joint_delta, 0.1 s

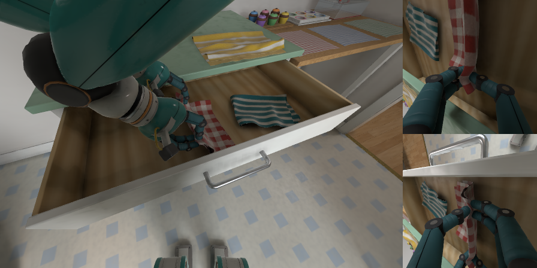R joints 88 -1 -105 73 76 -91 -15, 366 13 759, 20 -51 -83, -32 77 -55, 0, tips 0 -7 142, 12 9 145, -12 10 146. L joints 78 43 -103 83 93 -20 -20, 515 67 751, 24 -49 -84, -25 80 -54, 0, tips 0 6 142, 12 -9 146, -12 -8 145. Torso joints 487. Base. Head 0 54. Camera 181 0 1034, 58 0 -81, 0 -100 0

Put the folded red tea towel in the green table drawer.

R492476494468499497482500t500515492i500488495m500485494 L481507508498506513476500t500486493i500514493m500513494
